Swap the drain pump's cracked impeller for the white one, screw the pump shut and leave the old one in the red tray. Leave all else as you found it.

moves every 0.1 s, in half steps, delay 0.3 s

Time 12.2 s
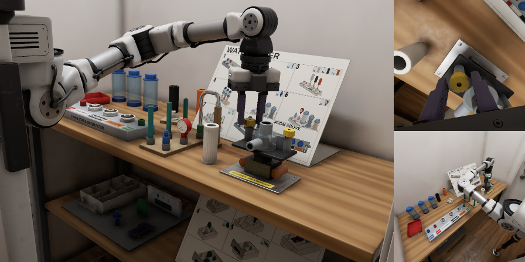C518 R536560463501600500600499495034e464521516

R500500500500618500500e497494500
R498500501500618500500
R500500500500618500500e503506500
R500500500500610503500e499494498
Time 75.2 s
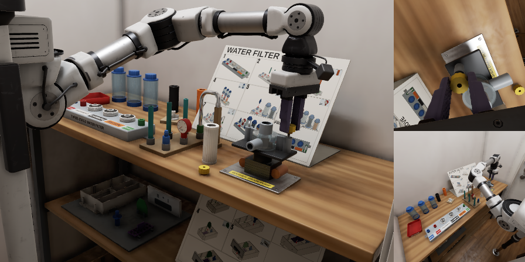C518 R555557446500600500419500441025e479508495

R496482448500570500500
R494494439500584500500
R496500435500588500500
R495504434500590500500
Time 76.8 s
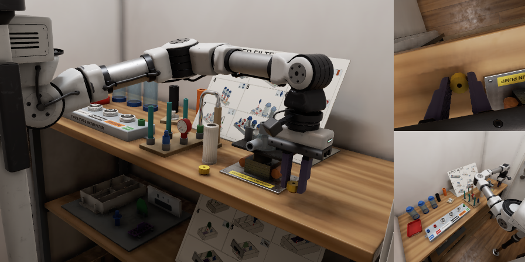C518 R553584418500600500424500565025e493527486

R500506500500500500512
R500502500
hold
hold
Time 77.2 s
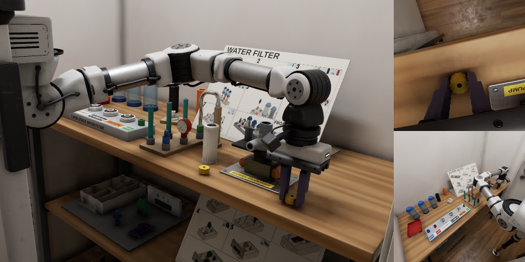C518 R553588418500600500424500565025e493529487

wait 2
R500488500
R500470500
R500440500
R497416500
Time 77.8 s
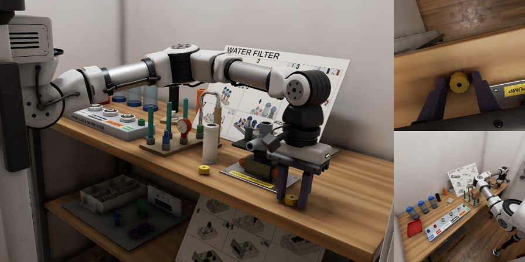C518 R553588418500600500424500565037e493529487

R499398498e494460489
R498392501
R497396510
R493406520
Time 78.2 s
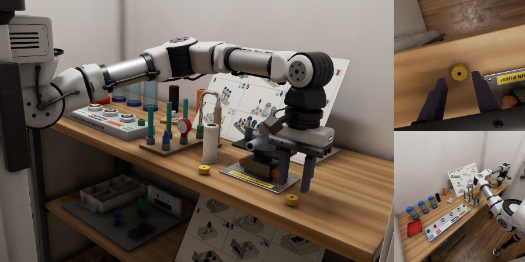C518 R553577418500600500424500564037e492523486

R489430538
R484456555500500500504
R479480578
R474494592500500500505
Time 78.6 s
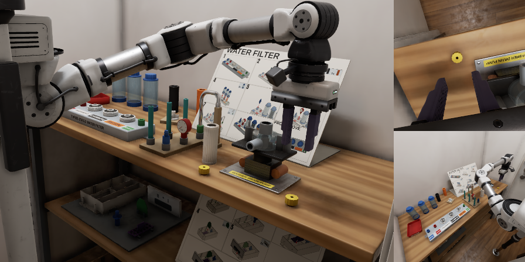C518 R552554421500600500424500565037e489513485

R471500602
R472504596
R478512577
R484524555
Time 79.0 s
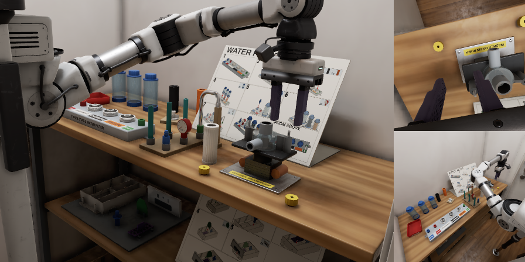C518 R549550435501600500423500564042e482512494

R492538529
R497548512
R500542503e504528509
R500530500e504520505
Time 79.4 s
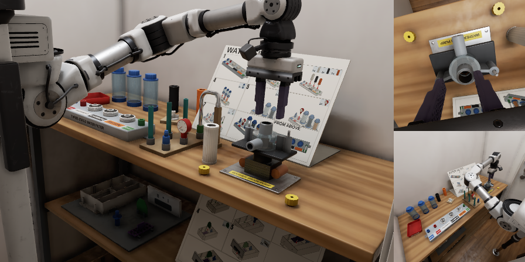C518 R544553452501600500424501564042e473515506

R500516500
R500508500
hold
hold
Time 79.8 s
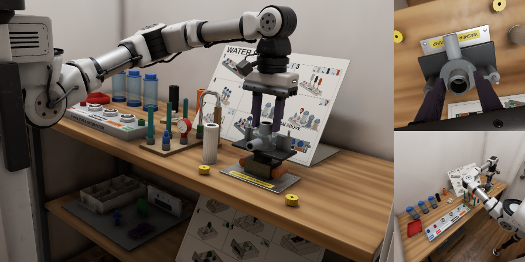C518 R543560452500600500424500565042e473519508

R500500500500502500476
hold
hold
hold
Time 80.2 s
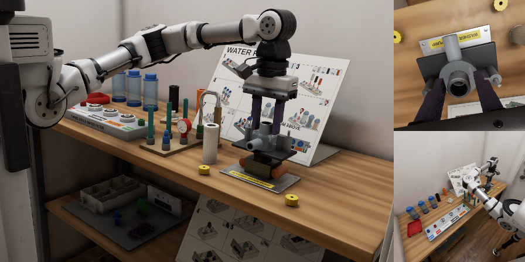C518 R543561452500600500424500565042e473519508

hold
hold
hold
hold
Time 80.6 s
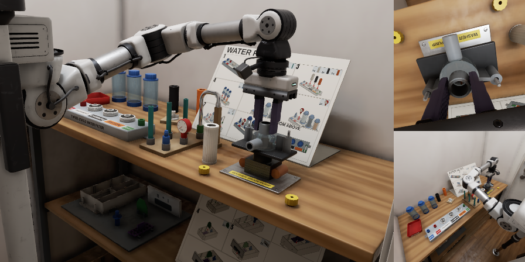C518 R543561452500600500424500565029e473519508

R500490500
R500476500
R500462500
R500454500
R499450498
R502450499
R506452495
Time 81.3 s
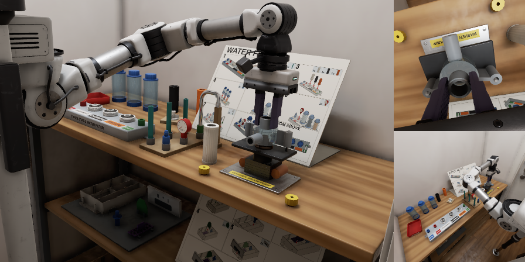C518 R543556453501600500424500565029e473516506

R513456490
R531468474
R549480458
R567492442
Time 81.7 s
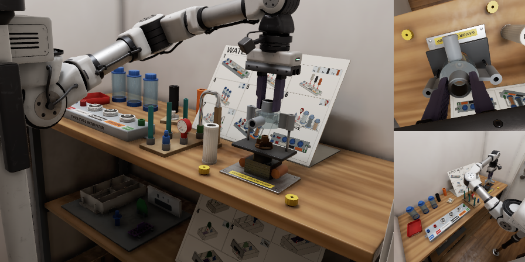C518 R544547452500600500424500565029e473512504

R576496435
R581500431
R581500434
R570504443
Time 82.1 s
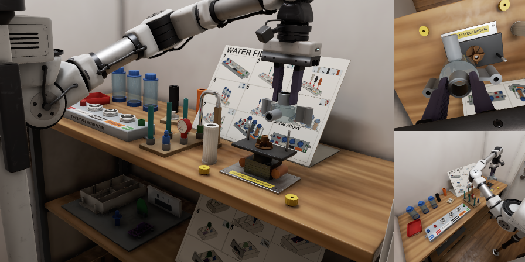C518 R555542443500600500424500565029e484509489

R554512455
R539530468
R527552480
R516578491
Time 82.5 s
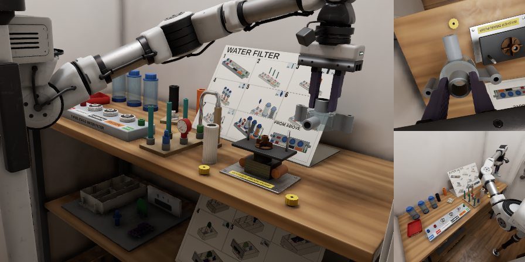C518 R568542431500600500424499565029e493510474

R506598495
R501606502
R500602500
R500588500
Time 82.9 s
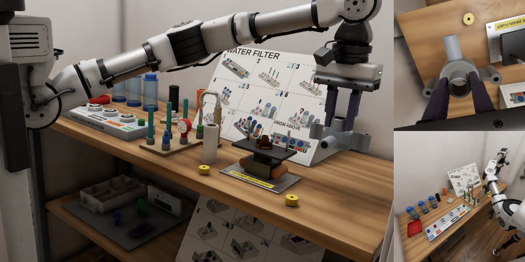C518 R574552426500600501424500565029e497515469

R500570500e503542518
R500546500e503530510
R500526500
R500510500
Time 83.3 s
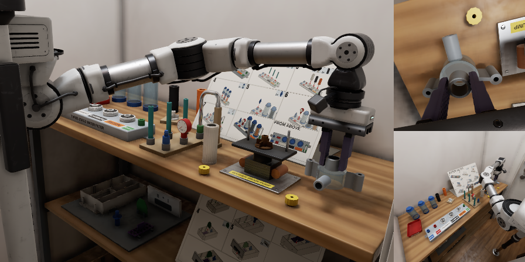C518 R574573426500600500424500565029e498525474

R500504500498500501515
R500502500
hold
hold
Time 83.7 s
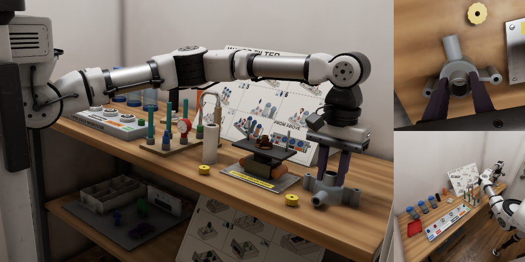C518 R574580426500600500424500565029e498529476

hold
hold
hold
hold
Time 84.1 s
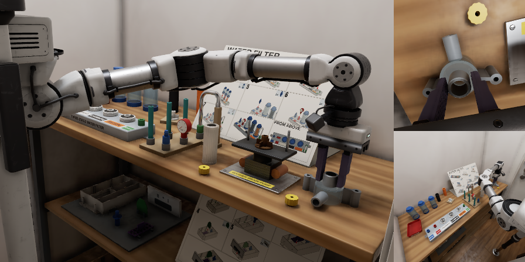C518 R574580426500600500424500565044e499529476

R500488500
R500472500
R499444498
R500422500
R497410502
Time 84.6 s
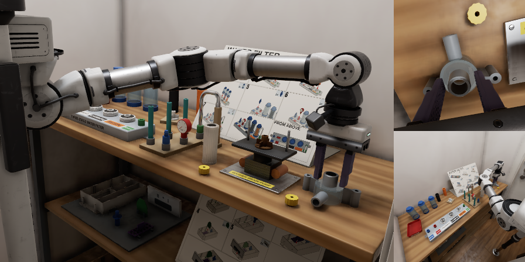C518 R574579426500600500424500565044e498529476

R490412507500500500497
R478428517
R464450529500498500494
R445474546
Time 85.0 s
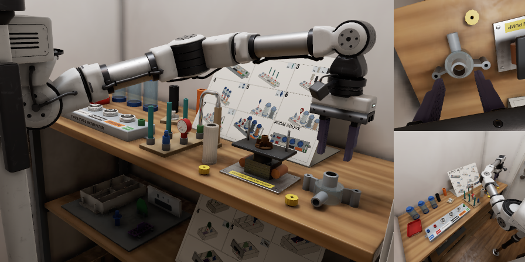C518 R574563426500600500424500565044e498522473

R430490560501500502496
R419498569
R417500570500500500497
R422502563500500500500
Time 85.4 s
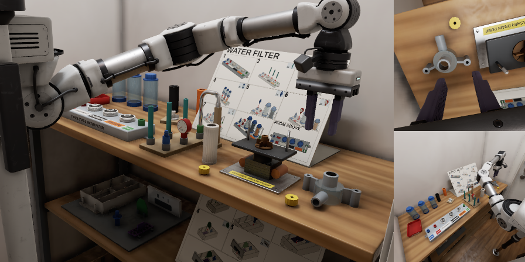C518 R565554434500600500424500564034e493516480

R434504555
R450516540
R466532528e473522538
R484550515
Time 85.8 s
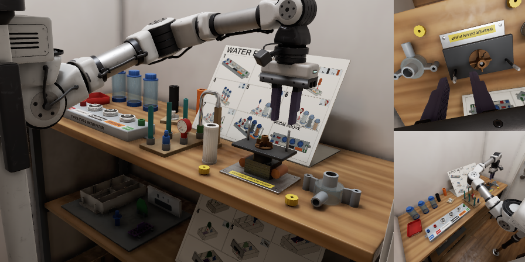C518 R548554448501600500424501565031e477514502

R493558508
R498548501
R500528500
R500514500
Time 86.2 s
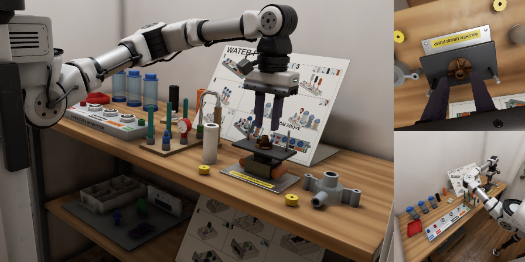C518 R544562452500600500424500565031e473519508

R500506500
hold
hold
R500500500500500500476
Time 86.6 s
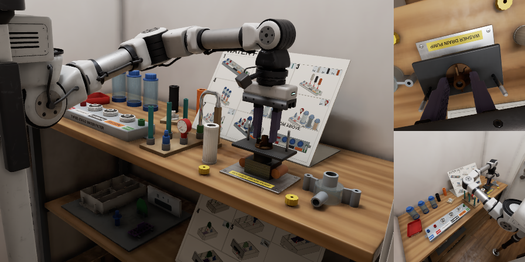C518 R543566452500600500424500565031e473521509

hold
hold
hold
hold
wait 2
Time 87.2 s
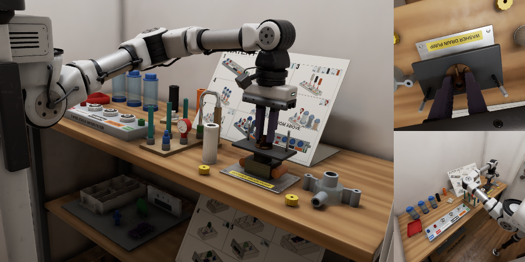C518 R543566452500600500424500565016e473521509

hold
R500492500
R500484500
R500476500
R500466500
R500460500
R500460500
R500458500
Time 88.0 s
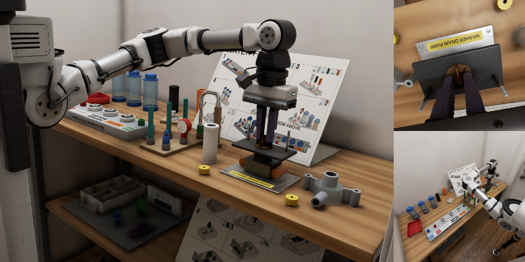C518 R544566452499600500424500565015e473520508

R497438500
R496434501
R495450504
R487464512500498500500
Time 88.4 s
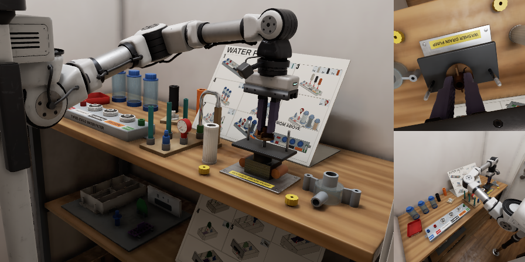C518 R544559452500600500424500565015e473518507

R471476524500496500500
R451486542500494500500
R435496554501492502500e438504547
R422500563500490503500e424510555
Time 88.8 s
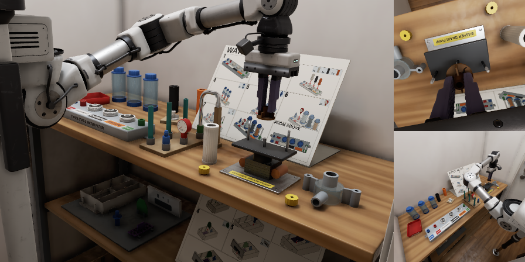C518 R542548454501600500423500564015e469511507

R417500570500488503500e414512555
R414500572500488500500
R412502573500488500500
R412502573501488502500
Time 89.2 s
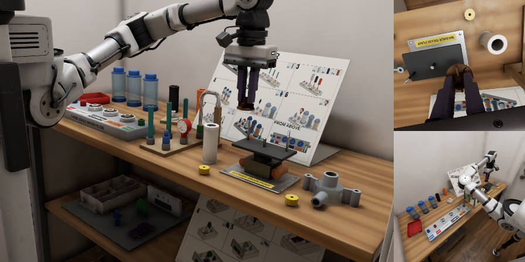C518 R528546465500600500420500559015e454513518

R412500573500488503500e390500527
R414500572500488503500e382488516
R414500572501488502500
R414500572500488500500
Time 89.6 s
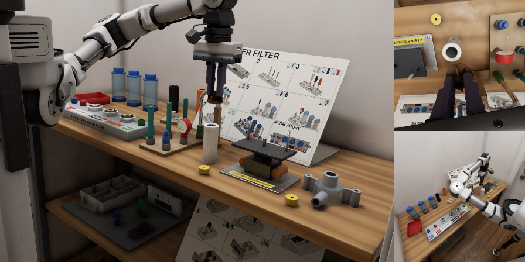C518 R510547480501600500415500552015e433514526

R415502574500490500500e384498495
R417502575498488501500e385494487
R417502575501488502500e395502484
R419504576501488502500e398498474
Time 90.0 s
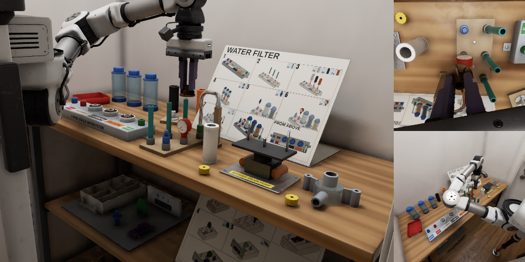C518 R495547493501600500411500546015e415515527

R422506579501488502500e404498469
R420506580500488500500e414506469
R421506582500488500500e417498463
R424508582500490500500e426496461
